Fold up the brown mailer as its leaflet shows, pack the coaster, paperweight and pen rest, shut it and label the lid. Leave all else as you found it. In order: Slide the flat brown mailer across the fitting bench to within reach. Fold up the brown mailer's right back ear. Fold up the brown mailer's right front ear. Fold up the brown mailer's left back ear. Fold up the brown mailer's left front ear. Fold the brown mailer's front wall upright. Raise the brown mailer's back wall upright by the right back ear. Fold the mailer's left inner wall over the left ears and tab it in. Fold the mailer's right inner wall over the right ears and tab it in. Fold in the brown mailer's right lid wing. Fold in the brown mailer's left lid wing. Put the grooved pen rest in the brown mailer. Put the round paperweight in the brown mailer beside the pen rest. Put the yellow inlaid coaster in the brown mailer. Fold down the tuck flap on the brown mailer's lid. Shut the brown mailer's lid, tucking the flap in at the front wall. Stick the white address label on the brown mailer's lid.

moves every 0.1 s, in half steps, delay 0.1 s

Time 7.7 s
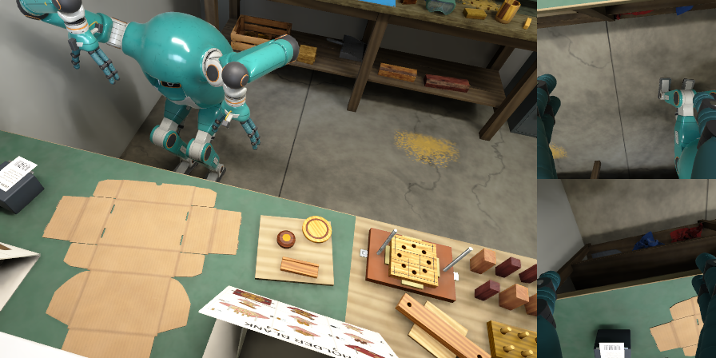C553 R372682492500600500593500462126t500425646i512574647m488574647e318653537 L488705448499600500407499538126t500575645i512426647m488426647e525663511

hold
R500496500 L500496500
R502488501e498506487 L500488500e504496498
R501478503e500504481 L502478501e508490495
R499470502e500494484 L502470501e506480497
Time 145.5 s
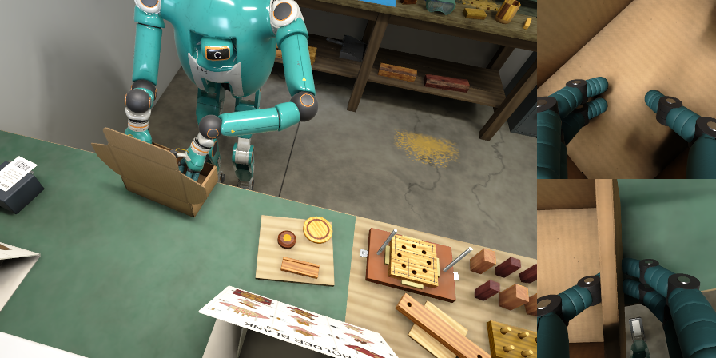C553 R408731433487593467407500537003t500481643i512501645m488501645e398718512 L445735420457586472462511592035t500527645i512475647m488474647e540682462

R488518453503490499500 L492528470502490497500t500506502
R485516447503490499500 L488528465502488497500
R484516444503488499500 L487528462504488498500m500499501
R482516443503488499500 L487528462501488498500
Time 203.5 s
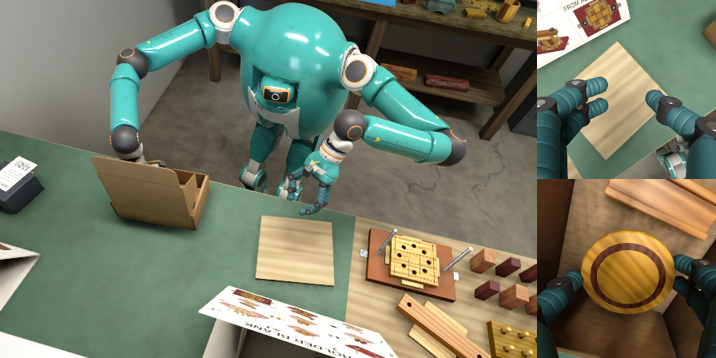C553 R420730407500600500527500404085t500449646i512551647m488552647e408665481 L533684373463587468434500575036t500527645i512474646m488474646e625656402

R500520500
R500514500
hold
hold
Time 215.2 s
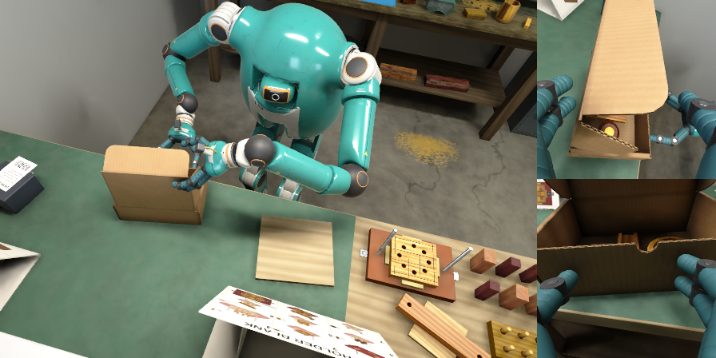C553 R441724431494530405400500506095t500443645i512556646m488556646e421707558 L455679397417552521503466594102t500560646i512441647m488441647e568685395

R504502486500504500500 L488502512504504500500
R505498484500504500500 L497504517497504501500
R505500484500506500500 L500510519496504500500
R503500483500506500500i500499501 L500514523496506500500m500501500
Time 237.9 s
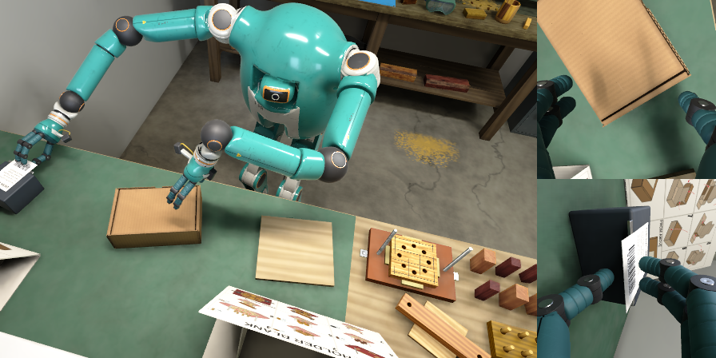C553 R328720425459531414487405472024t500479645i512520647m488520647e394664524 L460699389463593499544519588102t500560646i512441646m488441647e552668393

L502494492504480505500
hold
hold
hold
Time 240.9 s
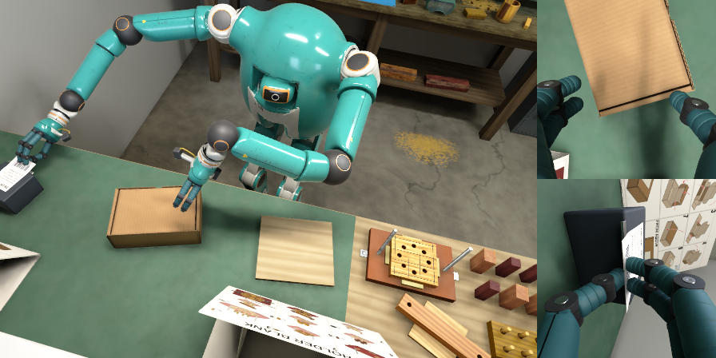C553 R328718425459530414487405473000t500492645i512506647m488506647e394663525 L460697387460591496525516596082t500550646i512451646m488451647e554669393

R503474506 Lt500497500i500512500m500512500
R506460513494500503500 Lt500494500i500512500m500512500
R516444516491498504500 L500500500t500492500i500512500m500512500
R535448511494496503500e501472545 Lt500491500i500512500m500512500
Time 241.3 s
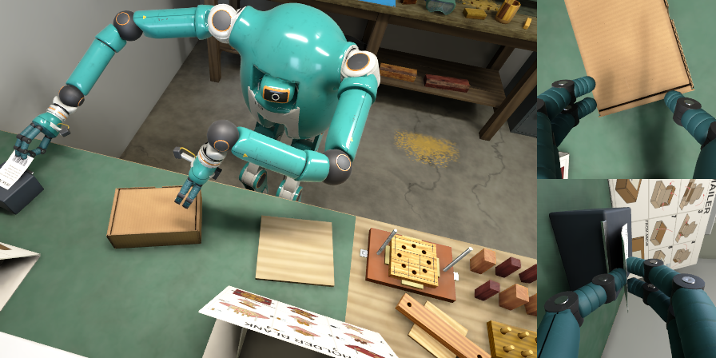C553 R329711427458526413489403476000t500493644i512506647m488506647e394661530 L460697387460591495525516596064t500545646i512464647m488464647e554669393

R556458500494494503500e503476539 Lt500489500i500512500m500512500
R581478485495488501500e503484530 Lt500488500i500512500m500512500
R599492470497482501500e503486518 Lt500488500i500511500m500511500
R608498466500480500500 Lt500487500i500505500m500506500
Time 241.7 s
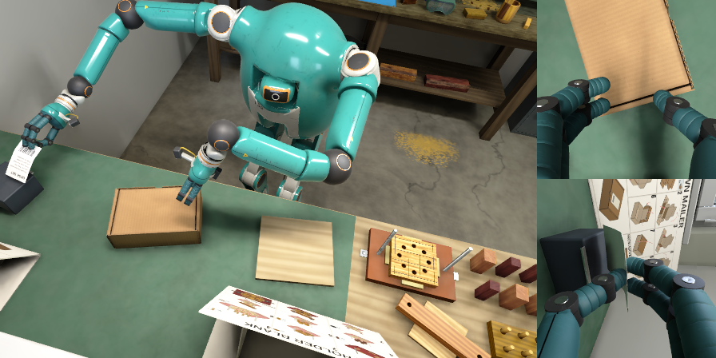C553 R340702427462521410492402481000t500493644i512506647m488506647e395656538 L460697387459591495525516595038t500533646i512478647m488478647e554669393

R608494466500480500500 Lt500487500i500505500m500505500
R610496467500480500500 Lt500496499i500503499m500504499
R609496464500482500500 Lt500490496i500510497m500510497
R608498466500482500500 Lt500497499i500501499m500502499
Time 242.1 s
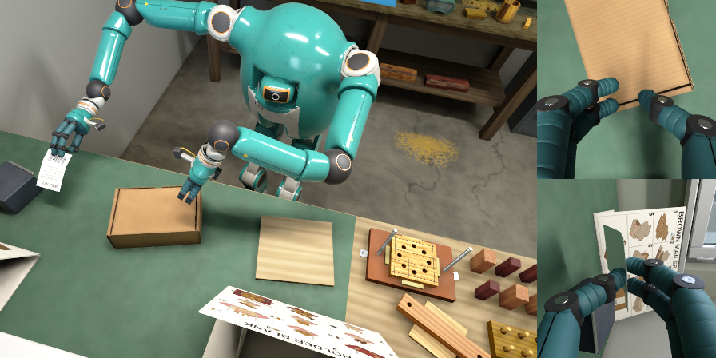C553 R365701420476521405495402480000t500493644i512506647m488506647e395654539 L460697387460591495525516596017t500519646i512485647m488485647e554669393

R608496466500482500500 Lt500489497i500505498m500506498
R608496466500482500500 Lt500501502i500496502m500496502
R608496466500482500500 Lt500499500i500501500m500501500
R608496466500482500500 Lt500503502i500497502m500496502
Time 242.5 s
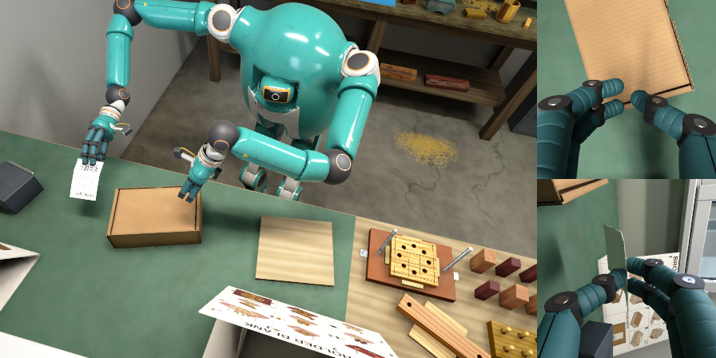C553 R389701412488521403497402479000t500493644i512506647m488506647e394653536 L460697387460591495525516596005t500512643i512489645m488490645e554669393

R608496466500480500500 Lm500497501
R608496466500482500500i500493497
R604496466500482500500 Lm500498500
R586496472500486500500
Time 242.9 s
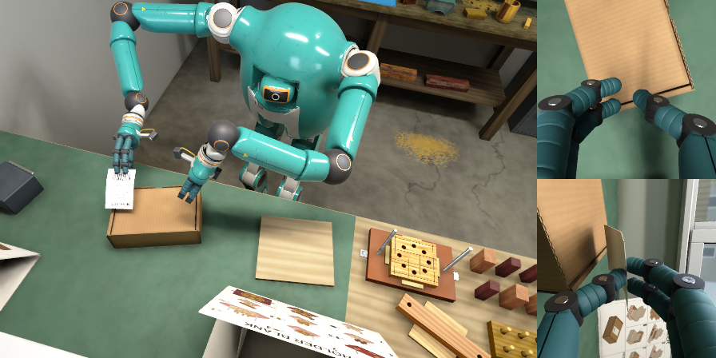C553 R414700405502521402500402479000t500493644i512506647m488506647e394654527 L460697387460591495525516596011t500515645i512487647m488487647e554669393

R562498481500490500500
R534498490500494500500
hold
hold
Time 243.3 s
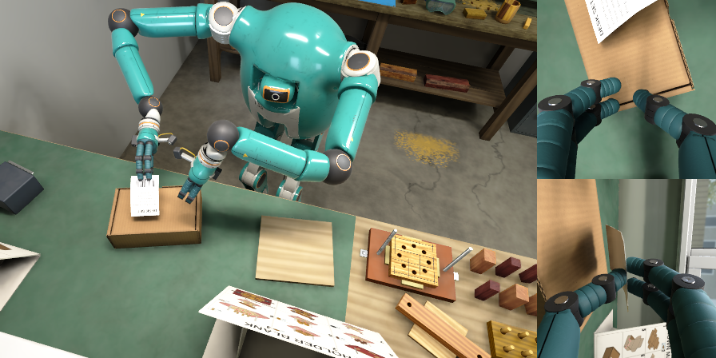C553 R428699400510521403502402479000t500493644i512506646m488506647e394655520 L460697387460591495525516596012t500515645i512487647m488486647e554669393

hold
hold
R500508493502500501500 L478506490
R502516485 L454514480
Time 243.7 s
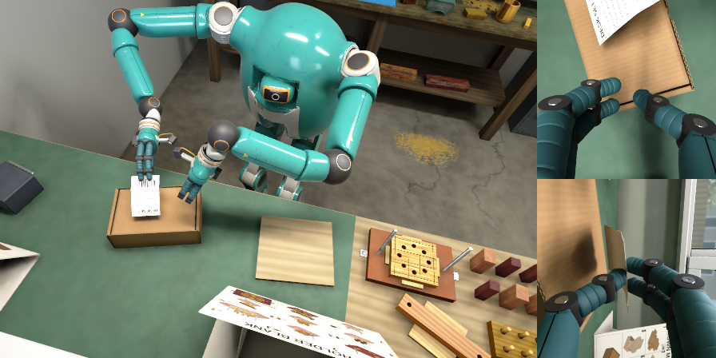C553 R428699400510521403502402479000t500493644i512506646m488506647e394655520 L460697387460591495525516596012t500515645i512487647m488486647e554669393

R503522479504500500500 L436522474
R501528479509500501500 L428524469500502500500
R501526487521500501500 L423526469
R502524497530500501500e507428453 L424532471
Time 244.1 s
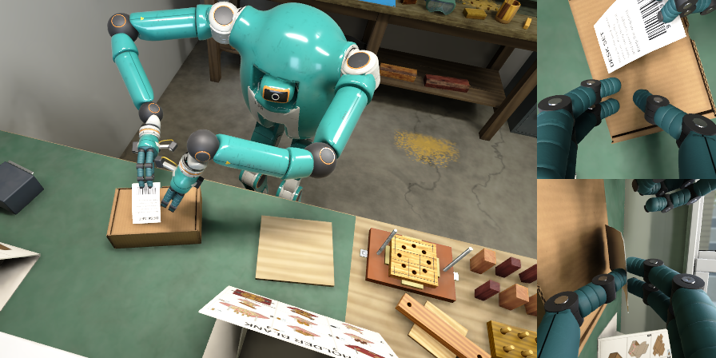C553 R429704396510525404503403475000t500493644i512506646m488506647e395657515 L448701381460592496526515595012t500515645i512487647m488486647e542667397

R502520501531500502500e513406447 L433536479
R502522504531500502500e523402442 L443542487
R498516503527500502500e532406438 L458536492
R495514504522500502500e534418446 L479526497
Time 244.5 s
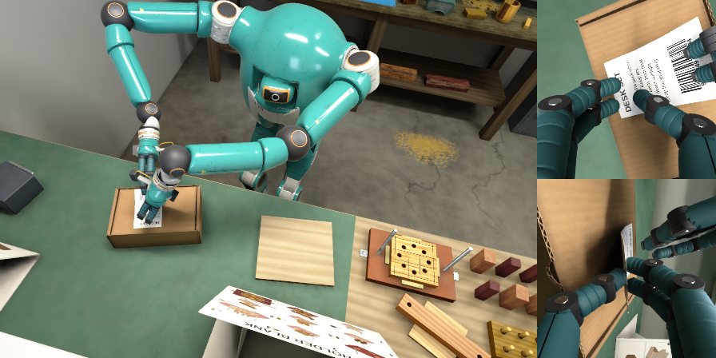C553 R429709396510546412504411455000t500493644i512506646m488506647e397639504 L433709377460592497526515595012t500515645i512487647m488486647e525662408

R496512502517500503500e528446461 L494522499
L497514498
R499504502 L498522499
L497520501
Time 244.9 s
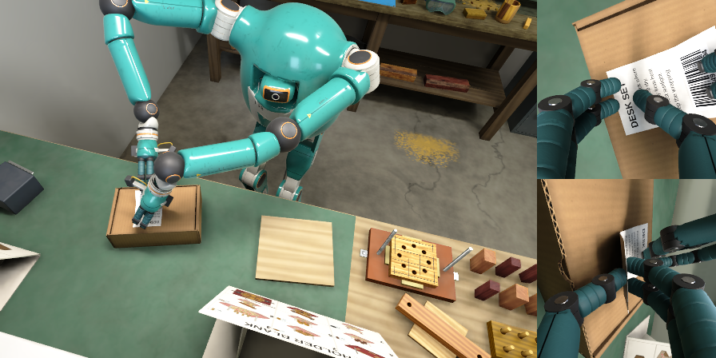C553 R429711397509555417506417445000t500493644i512506646m488506647e403627496 L430714376460591496526516595012t500515645i512487647m488486647e521662412

L497518501
L500522500
Lt500502501
hold
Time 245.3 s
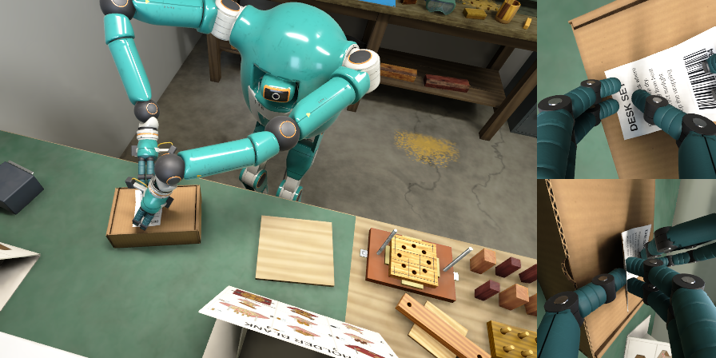C553 R429712397509556417506417445000t500493644i512506646m488506647e403627496 L430716377459591496526516595010t500514645i512487647m488485646e520662413

L499522497m500501501
Lt500503502
Lt500503502
hold
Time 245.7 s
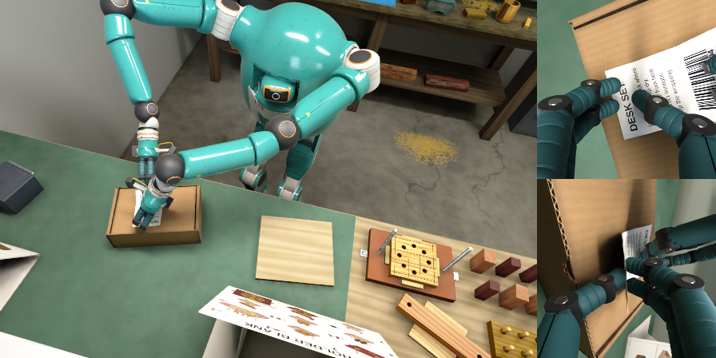C553 R429712397509556417506417445000t500493644i512506646m488506647e403628496 L430716377459591496526516595011t500514644i512487647m488486646e520662413

R499498497t500503499i500496499m500496499 Lt500504502
R499496495t500499500i500499500m500499500
R499494495t500498500i500502500m500502500
R500492493t500497500i500503500m500503500 Lt500504503
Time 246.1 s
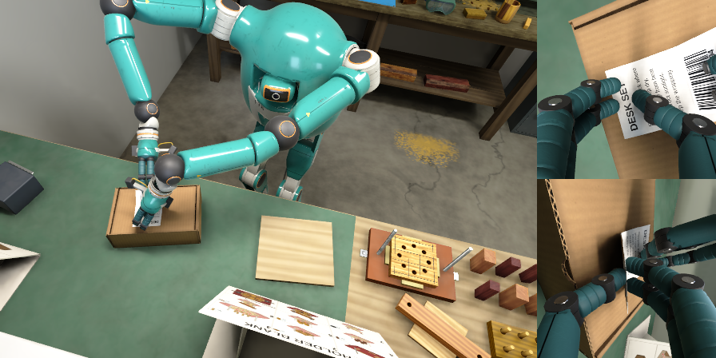C553 R429711397509556417506417445000t500492645i512506647m488506647e403627496 L430716376459591496526516595011t500514645i512487647m488486646e520662413

R500492493t500496500i500505500m500505500 Lt500505503
R499492495t500491500i500509500m500510500 Lm500500502
R497494501t500487501i500510500m500511500
R497496505t500487500 L500524500
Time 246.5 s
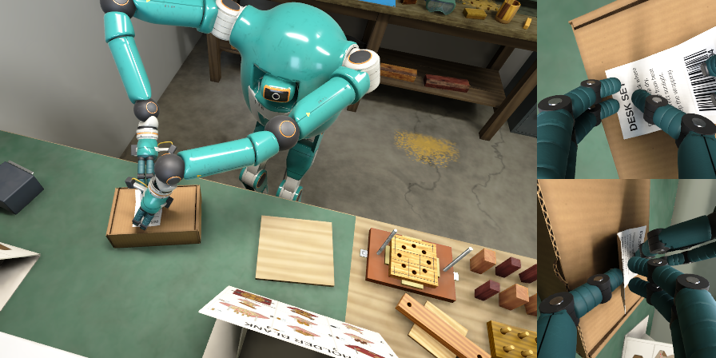C553 R429710396509556417506417445006t500487645i512511647m488510647e403626495 L430715376459591496526516595010t500514645i512487647m488486647e520662413

R497496510t500490500i500505500 Lt500506502m500500501
R495496516
R496498523 Lt500505502m500499501
R495500527t500501500 Lm500497501
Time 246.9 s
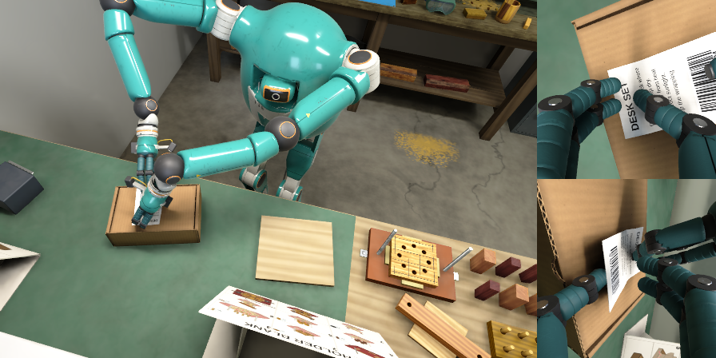C553 R429709398509555417506417445028t500473646i512518647m488519647e403625497 L429715377458591496527516595011t500516646i512487647m488488647e520662413

R495500525503502499500t500502499
Rt500503499 Lm500498500
Rt500504499 Lt500499501m500500499
Rt500504499 Lt500498501
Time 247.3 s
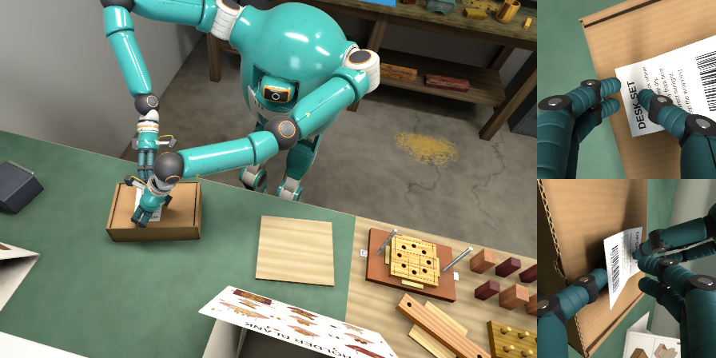C553 R429708401509555417506417445028t500474646i512519647m488519647e402624500 L429715378458591498526515595016t500520647i512487647m488486648e520662413

Rt500504499 Lt500497501
Rt500503499 Lt500498501
Rt500503500 Lt500501501
hold
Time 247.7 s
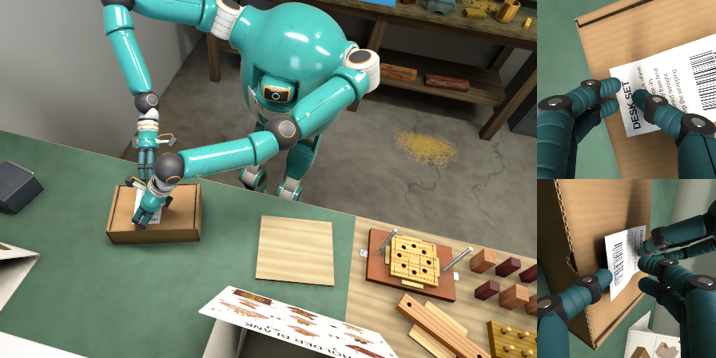C553 R428708403509556418506417444024t500478645i512519647m488519647e402624501 L429715378458591497526515595011t500514646i512487647m488485647e520662413

R497502498 Lt500502501
R496502502
R496502507 Lt500502501
R498502508
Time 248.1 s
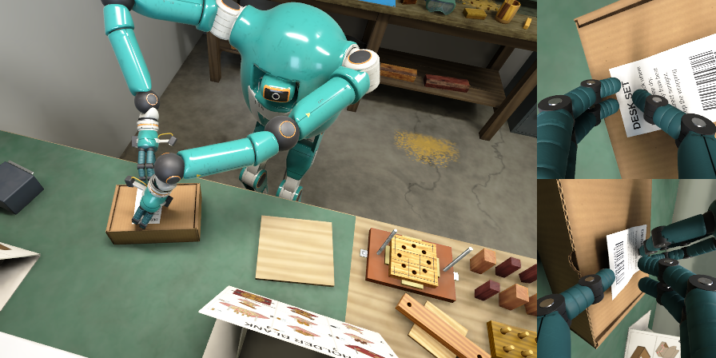C553 R428708403508556418506417444022t500480645i512519647m488519647e402624501 L429715378458591497526515595011t500514645i512487647m488485647e520662413

R498502508 Lt500503501m500501500
R498502508
R497502505 Lm500501500
R497502501
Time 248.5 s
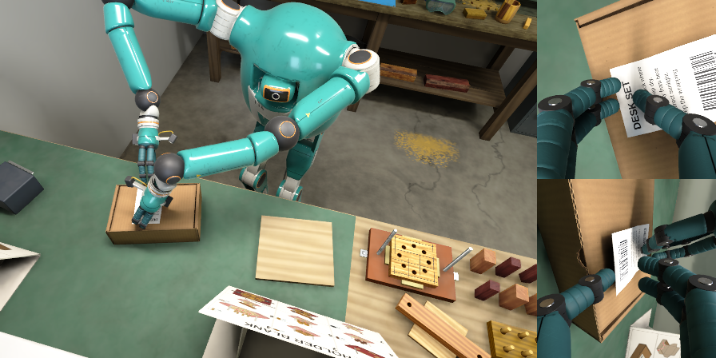C553 R428708406508556418506417444022t500480645i512519647m488519647e401623503 L429715377458591497526516595011t500515645i512487647m488486646e520662413

hold
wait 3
R498504496
Lt500503502
R498504496
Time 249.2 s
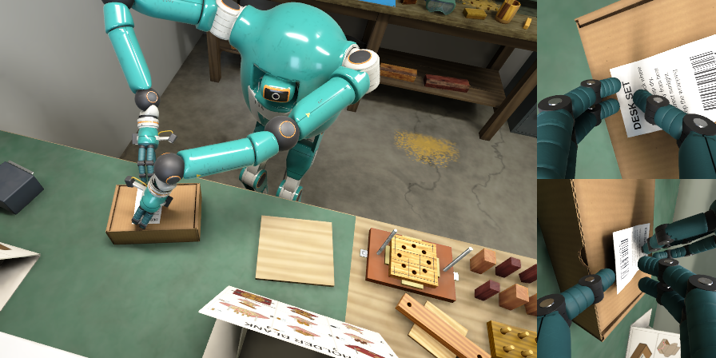C553 R428708406508556418506417444022t500480645i512519647m488519647e401624504 L429715377458591496526516595012t500515645i512487647m488486646e520662413

hold
hold
R492488509t500496500i500504500m500504500 L501500503499502497500
R481474521t500487500i500513500m500512500 L497480517499504497500
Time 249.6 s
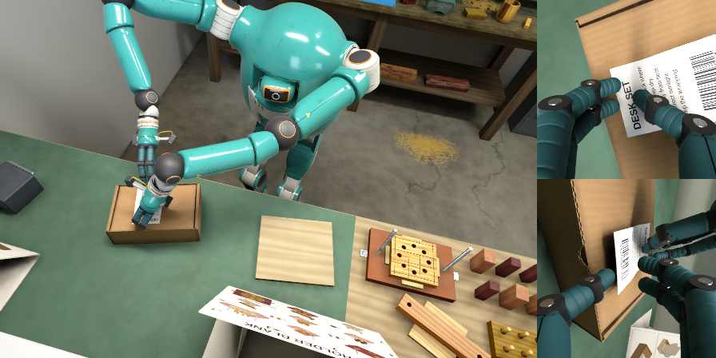C553 R427708406509556418506417444022t500480645i512519647m488519647e401624504 L429715377459591497527516595011t500515645i512487647m488486647e520662413

R461466523t500479500i500520500m500520500 L493476540
R444470520t500480500i500520500m500520500 L495492553t500499499
R434474517i500514500e496496546 L498518538
R431476515e497498545 L498530515t500498499m500499500
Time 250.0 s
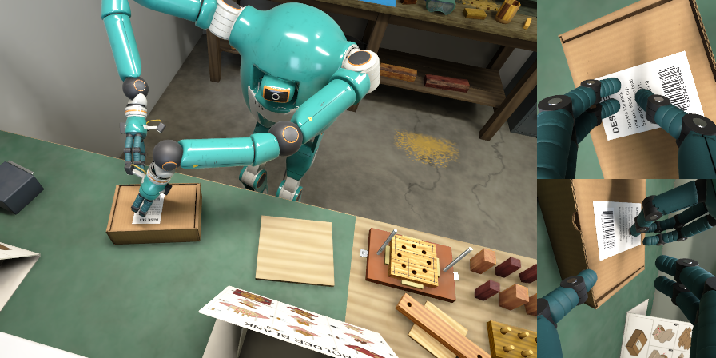C553 R417701411508556418506417444061t500460646i512538647m488538647e400621514 L428713386459591497528516595013t500517646i512487647m488487647e522664411

R432474513e495504548 L498530503
R436474514 L501518503
R446478512 L501498503
R458490508e492526530 L501476510m500501500
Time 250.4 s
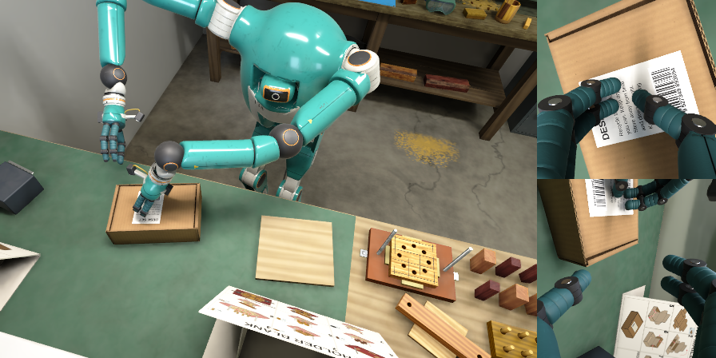C553 R403695414508556418506417444069t500456645i512542647m488542647e399621524 L428716387459591496528516595011t500514645i512487647m488485646e523667411

R477492503e495518520 L498474536
Re499506506 L497494556
L497516545
L498532520
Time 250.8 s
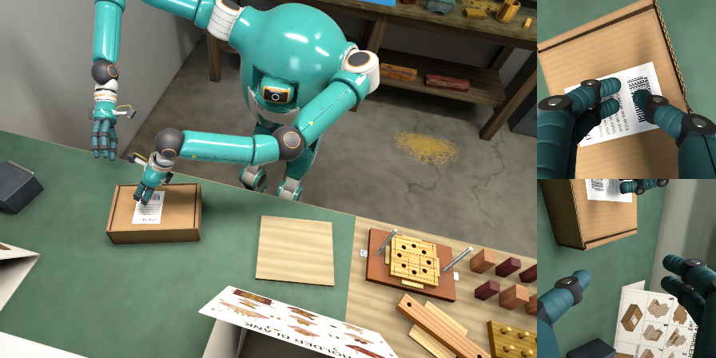C553 R399693414508556418506417444069t500456645i512543647m488542647e398625529 L427713395459591496528516595012t500515646i512487647m488486646e524668410

L497530505
L500524500
R500504500 L503522499t500501500
hold
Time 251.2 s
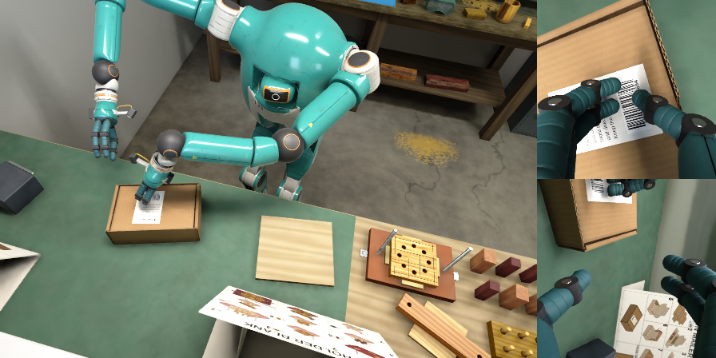C553 R399693415508556418506417444069t500456645i512543647m488542647e398625529 L427716397459591496528517595011t500514645i512487647m488486646e524671411

L502520497
Lt500502501m500501501
Lt500503501
hold
R498500499 Lt500503502
R498498499 Lm500501502
Lt500503502
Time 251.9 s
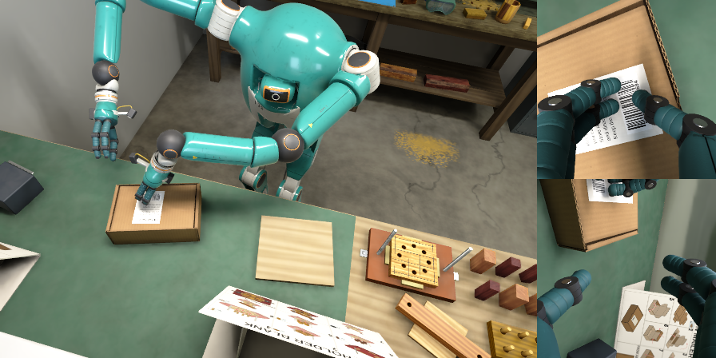C553 R399694415508556418506417444069t500456645i512543647m488542647e398625528 L427716397459591496528517594011t500514645i512487647m488486646e524671411

hold
R498502499
Lt500504501
L503504499t500512501i500492500m500492501e501492498
L503476499t500523500i500483500m500481501e500478493
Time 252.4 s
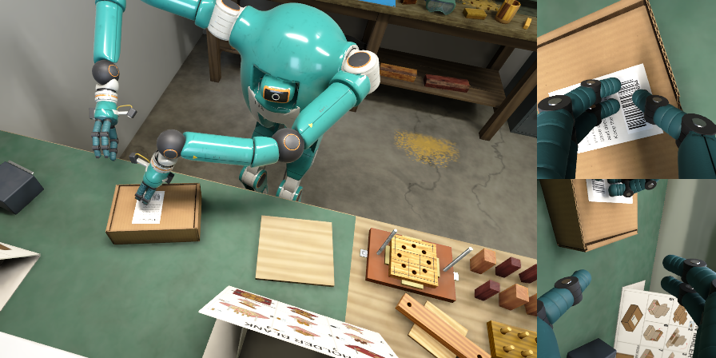C553 R399693415508556418506417444069t500456645i512543647m488542647e398625529 L427716397459591496528517595011t500515645i512486647m488486647e524671411

L521446501503500499500t500530499i500479500m500473500
L555432509t500517499m500482499
L583436512t500504500m500492499
L595448516
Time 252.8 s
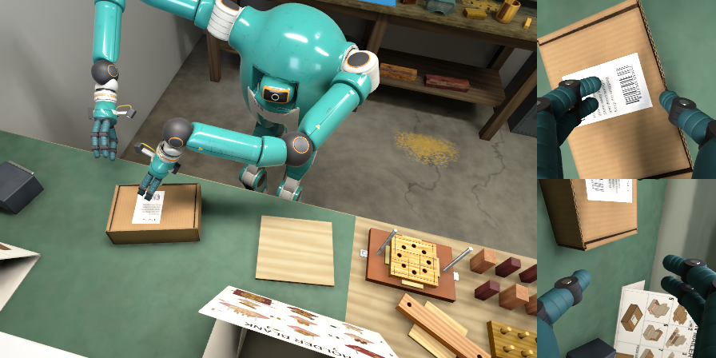C553 R399693415509556418506417444069t500456645i512543647m488542647e398625529 L435704398459591497528516595060t500542645i512467647m488463647e529668405

L598454518t500496500m500501500
L599456517
L590458516
L571466514
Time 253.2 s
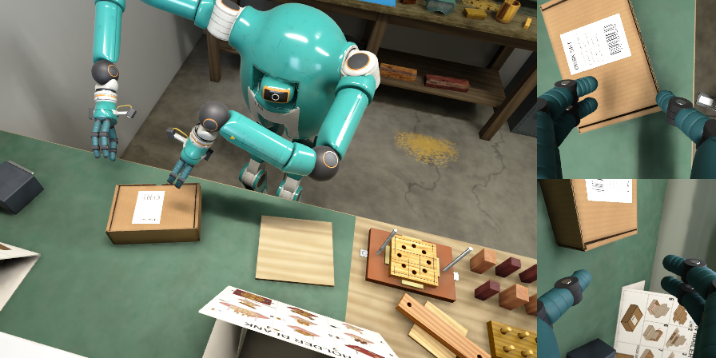C553 R399693414509556418506417444069t500456645i512543647m488542647e398625529 L456694402459591497528516595056t500537645i512465647m488464647e547670396

L546480509
L520494502
hold
hold
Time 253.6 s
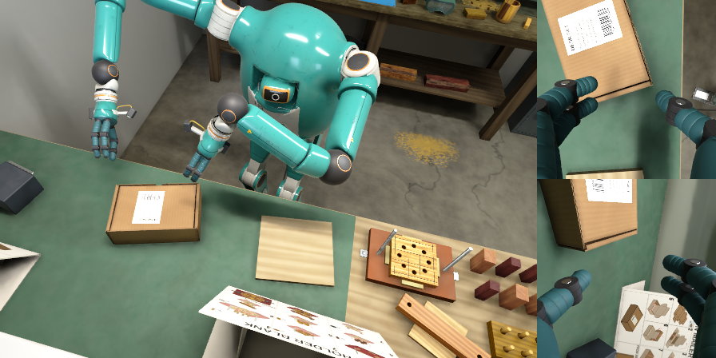C553 R399693415508556418506417444069t500456645i512543647m488542647e398625529 L464690403459591497528515595056t500537645i512465647m488464647e554670393

hold
hold
hold
hold
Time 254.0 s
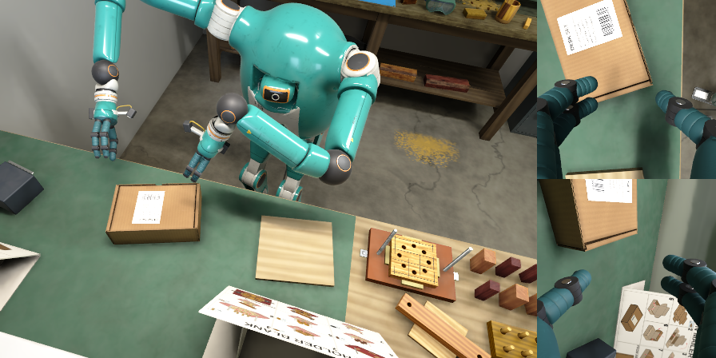C553 R399693414508556418506417444069t500456645i512543647m488542647e398625529 L464690403459591498528515595056t500537645i512465647m488464647e554670393

L500500500
hold
hold
hold
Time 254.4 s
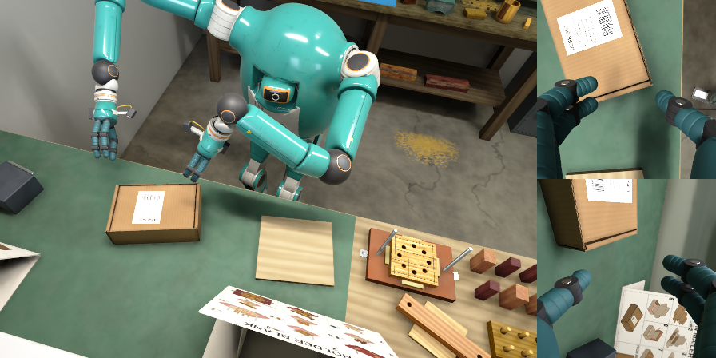C553 R399693414508556418506417444069t500456645i512543647m488542647e398625529 L464690403459591498528515595056t500537645i512465647m488464647e554669393

done
